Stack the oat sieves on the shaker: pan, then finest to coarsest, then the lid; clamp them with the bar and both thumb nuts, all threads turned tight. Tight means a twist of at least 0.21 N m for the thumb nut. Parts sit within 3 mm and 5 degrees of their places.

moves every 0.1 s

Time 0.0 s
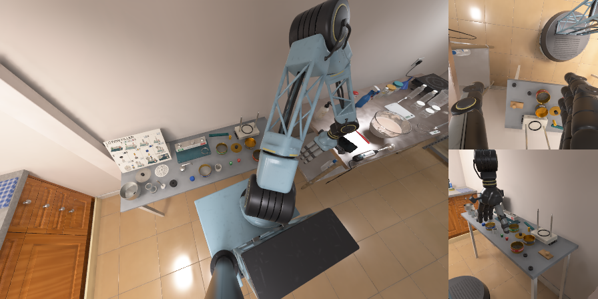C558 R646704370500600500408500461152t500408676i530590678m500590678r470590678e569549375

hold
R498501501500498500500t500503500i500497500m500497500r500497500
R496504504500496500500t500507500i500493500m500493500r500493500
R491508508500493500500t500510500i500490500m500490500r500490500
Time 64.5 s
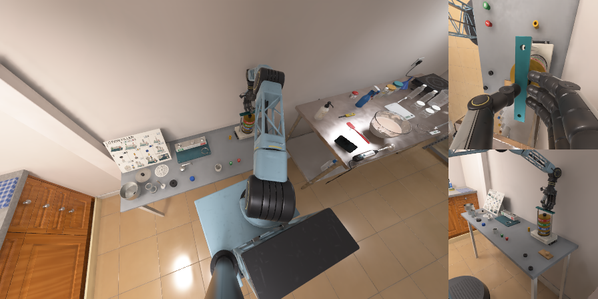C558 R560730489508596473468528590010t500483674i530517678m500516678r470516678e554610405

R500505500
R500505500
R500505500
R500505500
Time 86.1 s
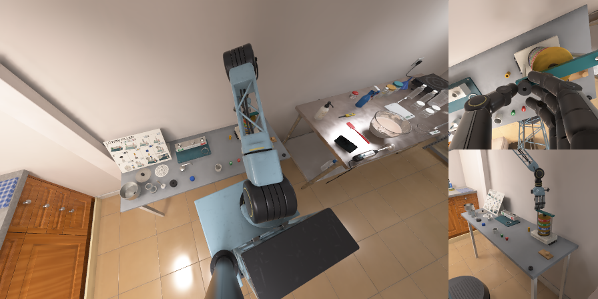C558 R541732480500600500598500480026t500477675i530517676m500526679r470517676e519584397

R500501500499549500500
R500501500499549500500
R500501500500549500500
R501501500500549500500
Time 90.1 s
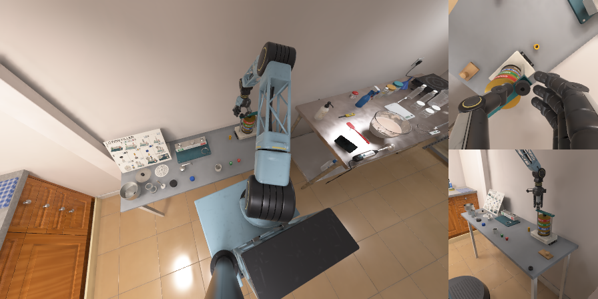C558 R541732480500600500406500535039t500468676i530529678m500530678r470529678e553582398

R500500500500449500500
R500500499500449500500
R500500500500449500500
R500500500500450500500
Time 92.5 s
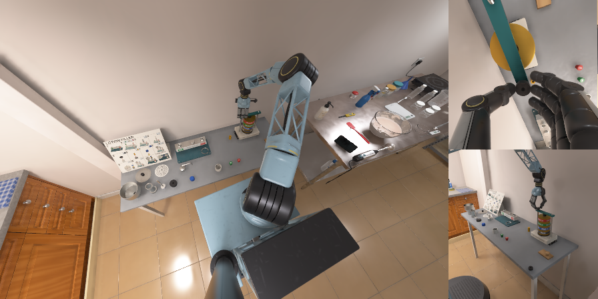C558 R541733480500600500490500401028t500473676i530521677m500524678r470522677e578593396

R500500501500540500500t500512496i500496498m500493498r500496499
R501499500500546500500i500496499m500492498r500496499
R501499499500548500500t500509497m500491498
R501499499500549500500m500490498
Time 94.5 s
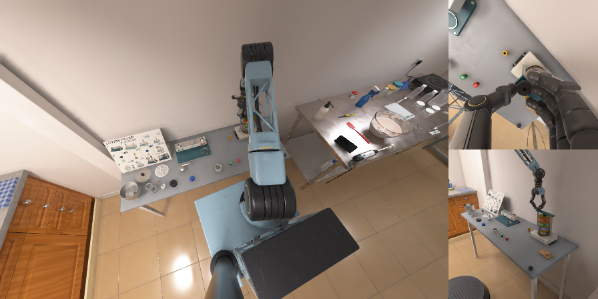C558 R541733479500600500558500581026t500477675i530515676m500526679r470517676e534581398

R499500500500551500500
R499500500499551500500
R500500500499551500500t500509497m500487496r500499500
R500500500500551500500i500499500m500486496
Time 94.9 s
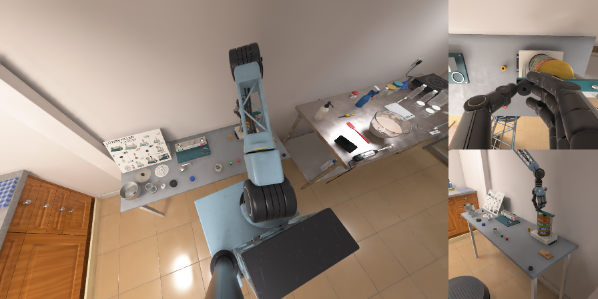C558 R541733479500600500598500520026t500477675i530515676m500526679r470517676e524583398

R500500500500551500500
R500500500500550500500
R500500500500549500500m500487496
R500500500499549500500
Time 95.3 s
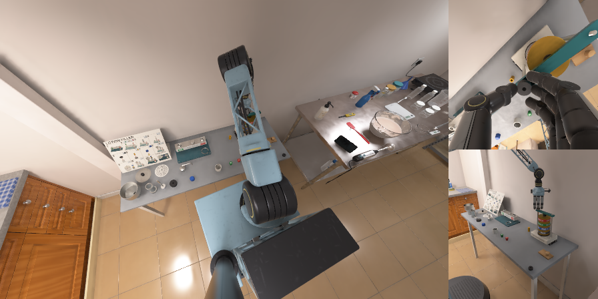C558 R541733480500600500587500450026t500476675i530514676m500525679r470516676e515586397

R500500500499548500500
R500500500500548500500
R500500500500549500500t500508497i500501500
R500500499500548500500r500501500
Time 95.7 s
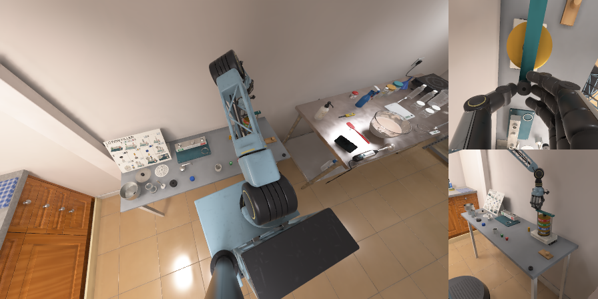C558 R541733480500600500533500406026t500476675i530514676m500525679r470516676e507590397

R501501499500547500500
R500501499500538500500e478516498
R500500499500521500500t500510497i500499500r500499500
hold
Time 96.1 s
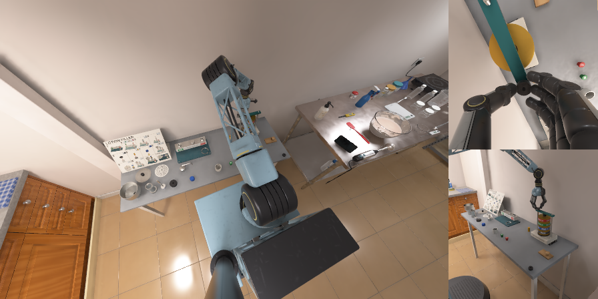C558 R542733480500600500489500401026t500476676i530515676m500525678r470516676e500595396

R500500500
hold
Rt500506498m500493498
Rt500501500m500499500
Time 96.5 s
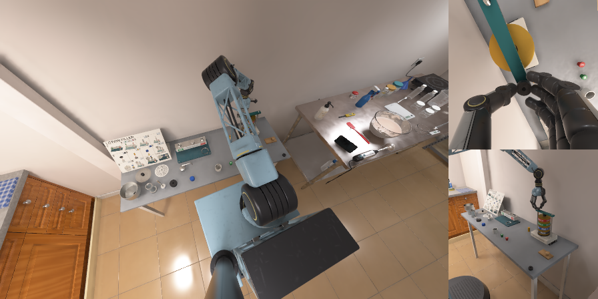C558 R542733480500600500490500401026t500476676i530514676m500525679r470516676e500595396

R500500499500494500500t500499500i500501500m500501500r500501500
R499500499500484500500t500499500i500502500r500502500
R499499499500472500500t500499500m500501500
R499499499500462500500t500499500i500502500r500502500
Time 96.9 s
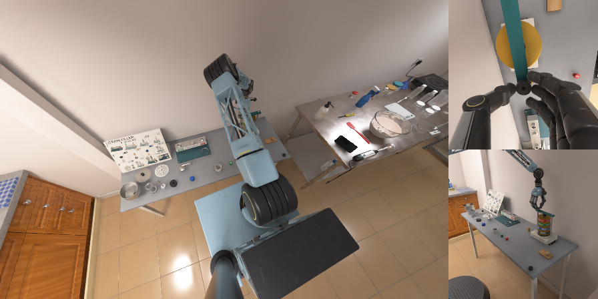C558 R541733480500600500519500402030t500473676i530516676m500527679r470517676e502593396

R500498499500456500500t500496499i500505500m500504499r500505500
R500498499500453500500t500493499i500511501m500505499r500510501
R500499499500453500500t500494500i500511502r500510502
R500500500500453500500t500497500i500509501m500501500
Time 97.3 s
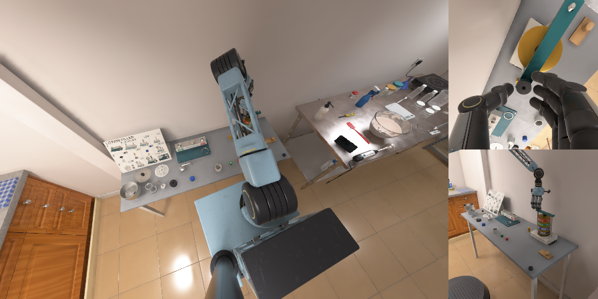C558 R541732480500600500576500435040t500468675i530526677m500531678r470526677e508589397

R500500500500452500500i500505501m500499500r500504501
R500500500500451500500
R500499500500451500500
R501499500501451500500
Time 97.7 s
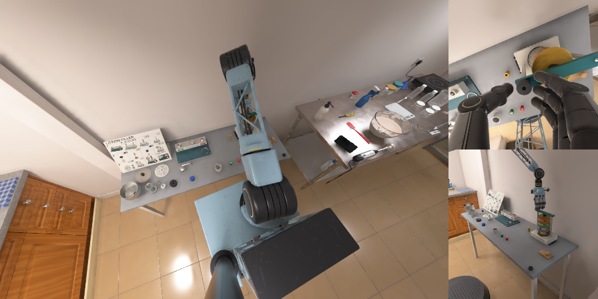C558 R541732480500600500600500501039t500468675i530529678m500530678r470529678e516585397

R500499500501450500500
R500500499500449500500
R500499500500449500500
R500500500500449500500
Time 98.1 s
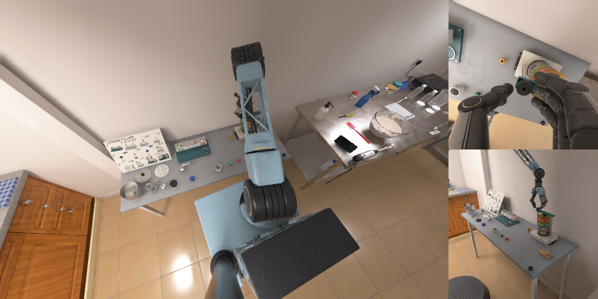C558 R541732480500600500573500568039t500468675i530529678m500530678r470529678e526582398

R500500500500449500500
R500500499500449500500
R501499500500448500500
R501499500500447500500
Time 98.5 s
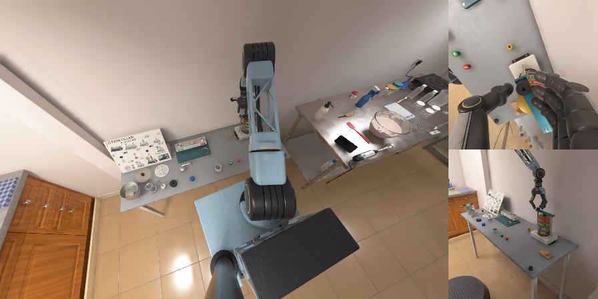C558 R541732480500600500506500600039t500468675i530529678m500530678r470529678e536581398

R500500500500447500500
R500500500500447500500
R500500500500447500500
R500499500500447500500
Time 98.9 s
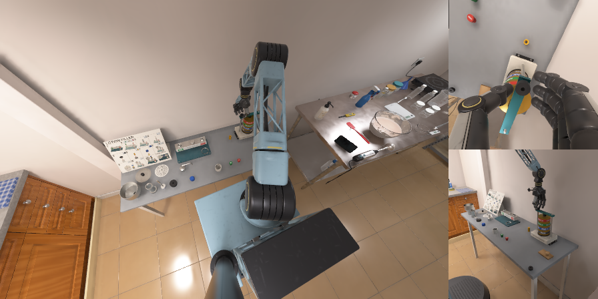C558 R541732480500600500434500576039t500468675i530529678m500530678r470529678e546581398

R500500499500447500500
R500500499500448500500
R500500500500449500500
R500500500500449500500
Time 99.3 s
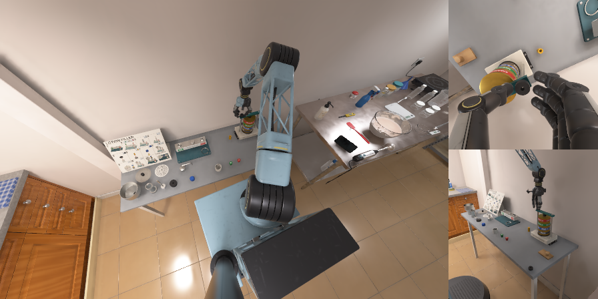C558 R541732480500600500400500510039t500468675i530529678m500530678r470529678e556582397

R501500500500449500500
R500500500500449500500
R500500500500450500500
R500500500500451500500
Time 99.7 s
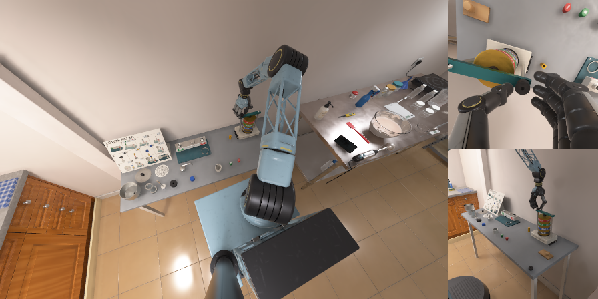C558 R541732480500600500420500440039t500468675i530529678m500530678r470529678e565585397

R500500500500451500500
R500500500500451500500
R500501500500452500500
R500502500500453500500
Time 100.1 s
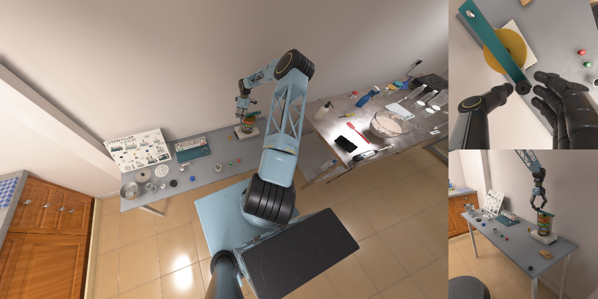C558 R541732480500600499478500402039t500468675i530529678m500530678r470529678e573589396

R500502499500458500500e524515497
R500500500501474500500
hold
hold
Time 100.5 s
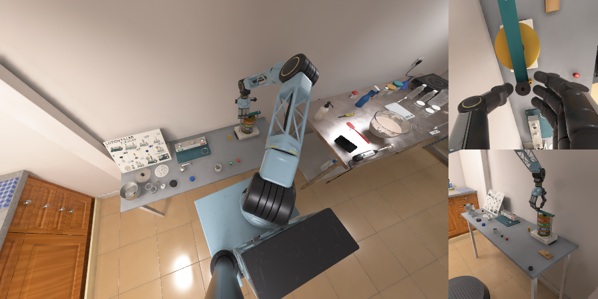C558 R541733480500600500510500400039t500468675i530529678m500530678r470529678e579593396

hold
hold
hold
hold
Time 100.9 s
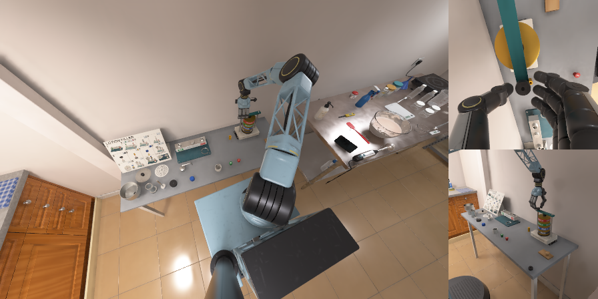C558 R541733480500600500509500400039t500468675i530529678m500530678r470529678e579593396

R500500499
hold
hold
hold
hold
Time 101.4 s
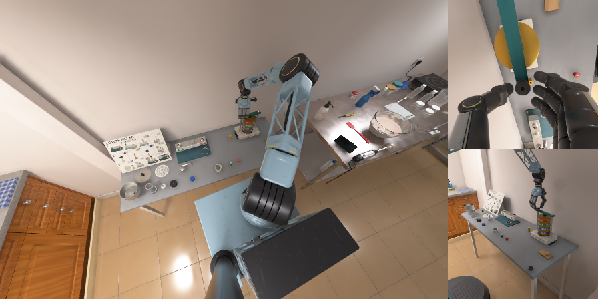C558 R541733479500600500509500400039t500468675i530529678m500530678r470529678e579593396

Rt500503500i500496500m500497500r500496500
Rt500507500i500495500m500493500r500495500
Rt500509500m500495500r500495500
R500499500500501500500t500504500i500495500m500495500r500495500
Rt500498500i500495500m500495500r500495500
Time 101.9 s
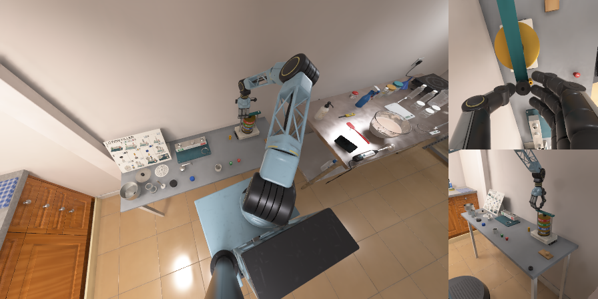C558 R541733480500600500509500400029t500473676i530524678m500525678r470524678e579593395

R500500500500503500500t500501500i500501500m500499500r500500499
R500500500500512500500t500506498i500500499m500499499r500499499
R501500501500523500500t500512497i500498499m500497499r500498499
R501500501500534500500t500513496i500495498m500495498r500496499
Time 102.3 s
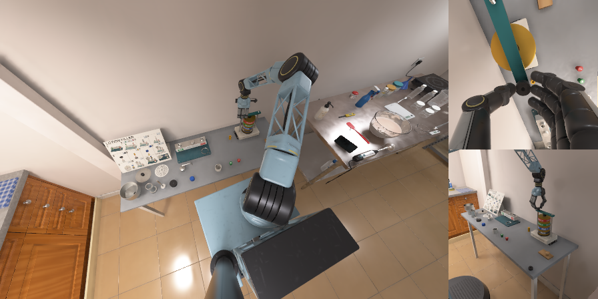C558 R541733480500600500491500400027t500474675i530522677m500525678r470522677e577592396

R501500500500542501500t500510497i500496499m500494498e489494502
R501500499500546501500t500510497i500497499m500492498r500497499
R501500499500548500500i500498500m500491498
R501500499499549500500r500498500
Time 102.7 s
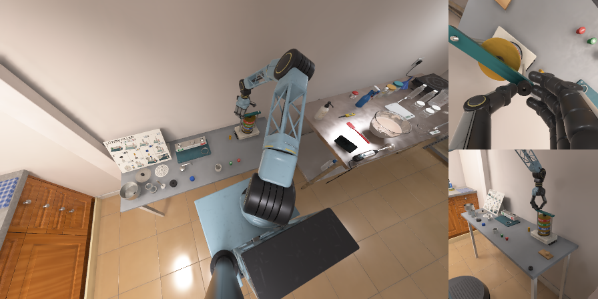C558 R541733480500600500433500425026t500477675i530518676m500526678r470518676e571588396

R500500499499549500500m500489497
R500500499500549500500i500499500
R500500499500550500500r500499500
R500500499500551500500i500499500m500488497
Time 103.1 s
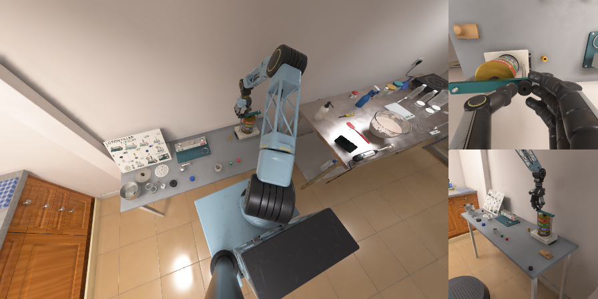C558 R542733480500600500401500488026t500477675i530517676m500526678r470517676e563585397

R500500499500551500500
R500500499500551500500
R499500499500551500500
R499500499500551500500
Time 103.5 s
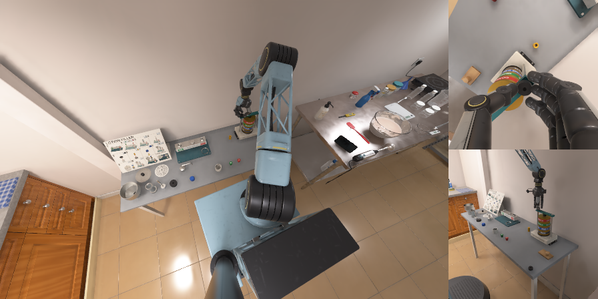C558 R542733479500600500419500559026t500478675i530516676m500526679r470516676e553582398

R500500499500552500500e479497501
R500500500499553500500
R499500500499554500500
R499500500500554500500
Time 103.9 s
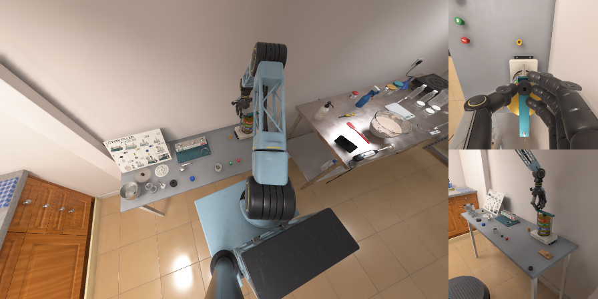C558 R541733479500600500483500598026t500478675i530516676m500526679r470516676e544581398

R500500500500554500500
R500500500500553500500
R500501500500552500500
R500500500500552500500
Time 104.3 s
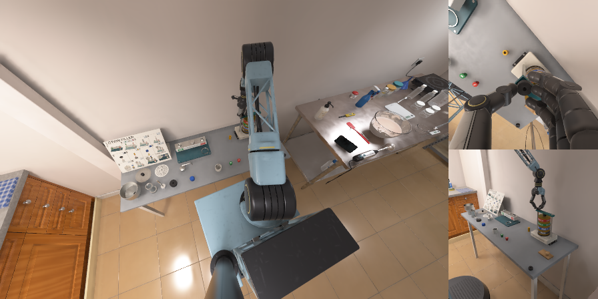C558 R541733479500600500556500583025t500477675i530516676m500526679r470516676e533581398

R500500500500551500500
R500501500500551500500
R500501500500551500500
R500501500499551500500
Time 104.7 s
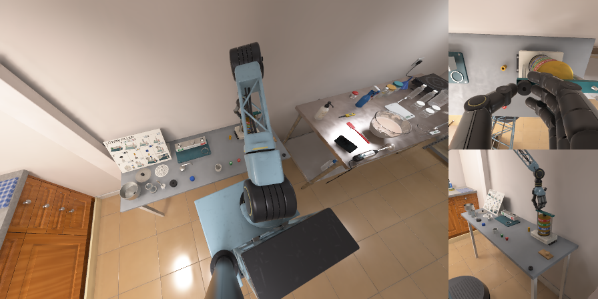C558 R541733480500600501598500522025t500477675i530516676m500526679r470516676e523583398

R501501500499550500500
R501501500500549500500
R501501499500549500500
R501501499499549500500
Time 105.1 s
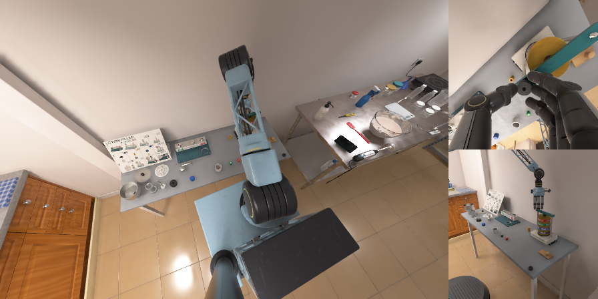C558 R541733480500600500588501452025t500477675i530516676m500525679r470516676e515586397

R500501500499549500500
R500501499500549500500
R501501499500548500500
R501501499499547500500
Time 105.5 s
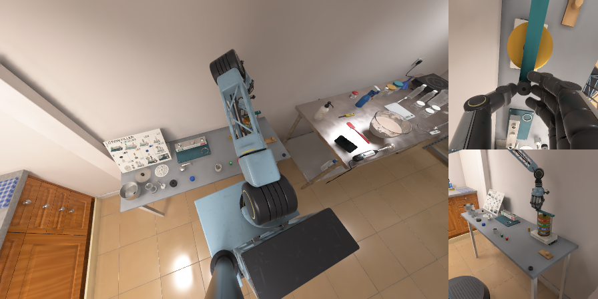C558 R541733480499600501535501406025t500477675i530516676m500525679r470516676e507590397

R501501499499546500500e476517498
R500501499500532499500e477516498
R500501499500513499500
R500501499t500509498m500488496r500499500
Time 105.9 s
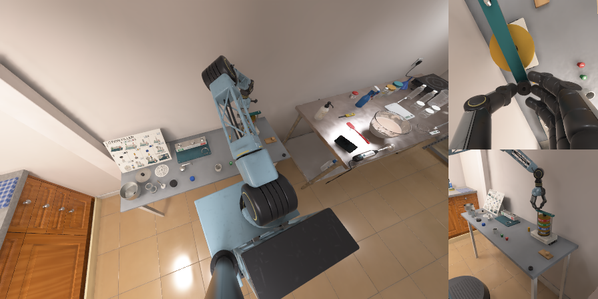C558 R542733480500600500490500401025t500477675i530516676m500525679r470516676e500595396

hold
Rt500507498m500490497
Rt500503499m500496499
R500501499500499500500t500500499m500501500r500501500
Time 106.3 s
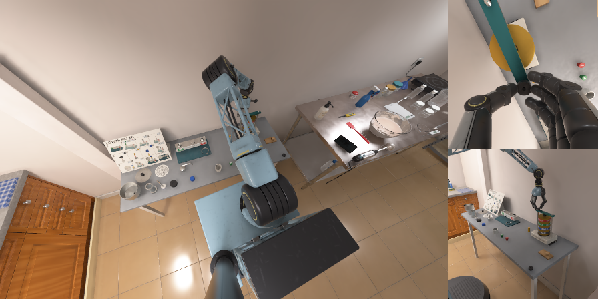C558 R542733480500600500491500400026t500476676i530516676m500525679r470515676e500595396

R500501499500491500500t500500499i500501500r500502500
R499500499500481500500t500499500i500502500m500501500
R500499499499470500500m500501500r500502500
R500499499499461500500t500498500i500503500m500502500r500503500
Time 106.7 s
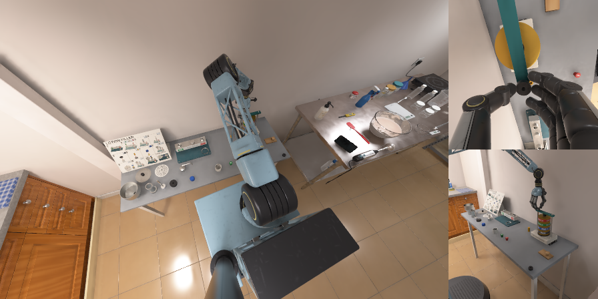C558 R542733480500600500516500401030t500474676i530518676m500527679r470517676e502594396

R500499499500457500500t500494500i500508501m500505500r500509501e512491501
R499499498500456500500t500494499i500510501m500504499r500510501
R500499498500456500500m500501499r500509501
R500499500500457500500t500498500i500505501r500505501
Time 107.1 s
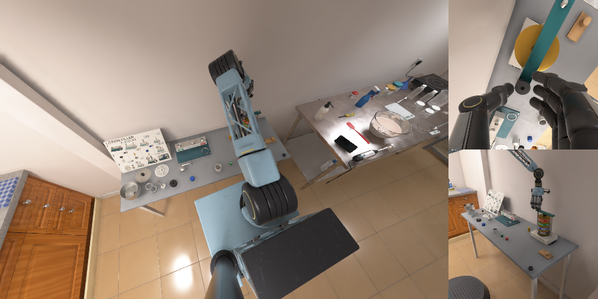C558 R542733479500600500571500430039t500468675i530526677m500531678r470526677e508590397

R501500501500457500500i500503501m500499500r500503501
R500500500500457500500
R500501500500457500500
R500500500500458500500
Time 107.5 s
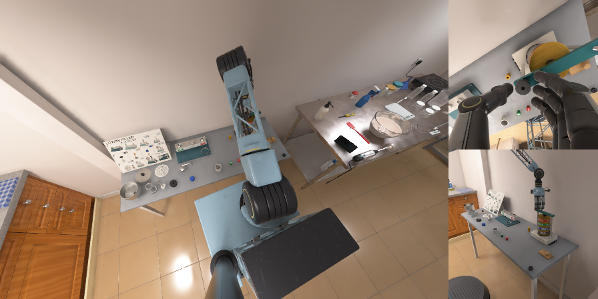C558 R541733479501600500599499485039t500468676i530529678m500530678r470529678e515586397

R500501500500471498500
R499501500500487495500
R498502499501498495500
hold
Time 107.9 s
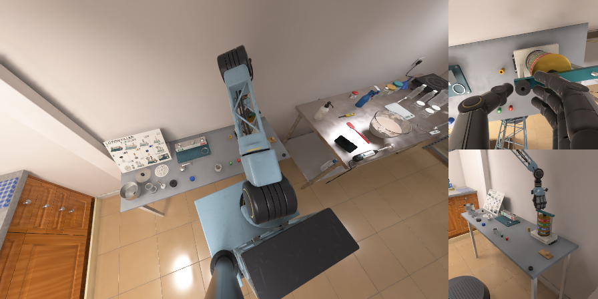C558 R541733480505600501599495512039t500468676i530529678m500530678r470529678e514586397

hold
hold
Ri500499500m500499500r500499500
Rt500504500i500495500m500496500r500495500
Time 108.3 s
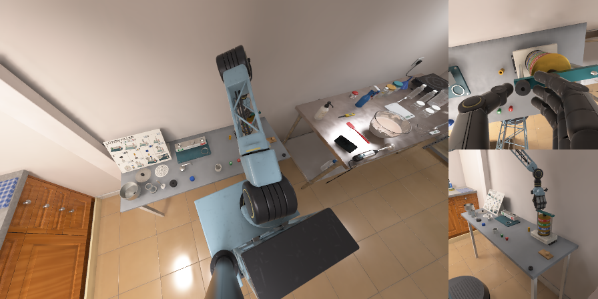C558 R541733479506600501599494511039t500468676i530529678m500530678r470529678e513586397

Rt500507500i500492500m500492500r500492500
R501499500500501500500t500510500i500489500m500490500r500489500
Rt500511500i500495500m500490500r500495500
R500500500500503500500t500499500i500495500m500501500r500495500
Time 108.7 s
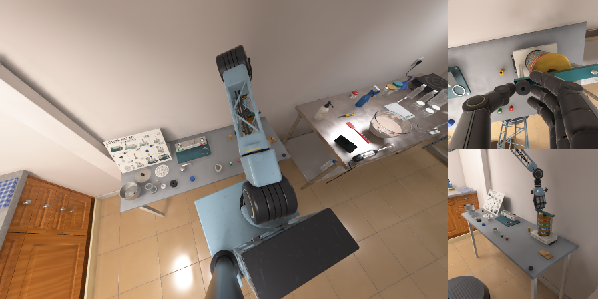C558 R541733479506600501599494510027t500474676i530520678m500524679r470520678e513586397

R500500500500511500500t500504498i500499499m500496498r500499499
R500501500500522500500t500512495i500494498m500491497r500494498
R499500501500534500500t500521491i500491496m500487495r500491496
R499500502500541500500t500522491i500491496m500486495r500491496
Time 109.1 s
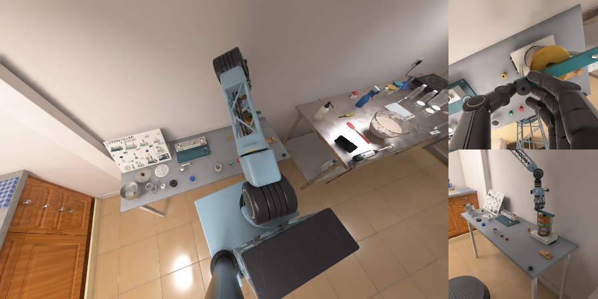C558 R541733479506600499598494481026t500475675i530515676m500524678r470515676e510588397

R500500502500539500500t500521492i500493498m500484495r500493498
R501499501500535500500t500519493i500497499r500497499
R502499501500532501500m500481494
R502500501500529501500t500517493
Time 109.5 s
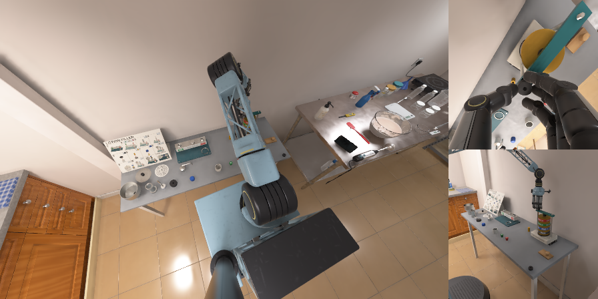C558 R540733480504600496575494435025t500479674i530508674m500527679r470508674e505593397

R503499501500519500500
R503499501m500480493
hold
Rt500516494
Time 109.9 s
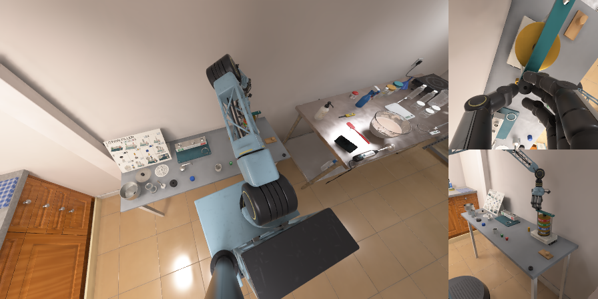C558 R540733480504600495564494423024t500479674i530508674m500527679r470508674e504594397

R504499501500502500500
R505499502500509500500
R506499502500516500500
R506499502501513500500
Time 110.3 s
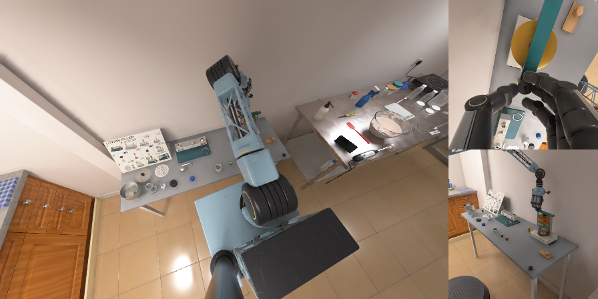C558 R540733480503600495552494415024t500479674i530508674m500527679r470508674e504595397

hold
hold
R505499501500500499500
hold
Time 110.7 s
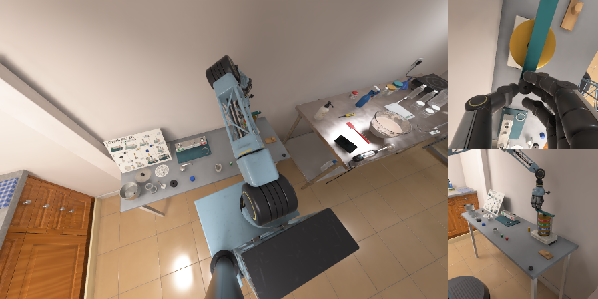C558 R540733480503600495550494414024t500480674i530508674m500527679r470508674e503596397

hold
R507499501500509500500
R508499502500516500500
R508499502500512500500
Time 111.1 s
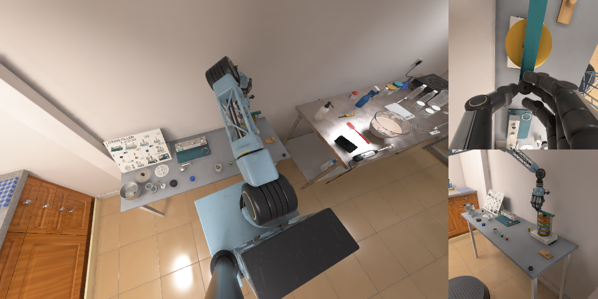C558 R541733481502600494538494408025t500479674i530508674m500527679r470508674e503597398

Rt500515494m500478493
hold
R507499501501501499500
hold
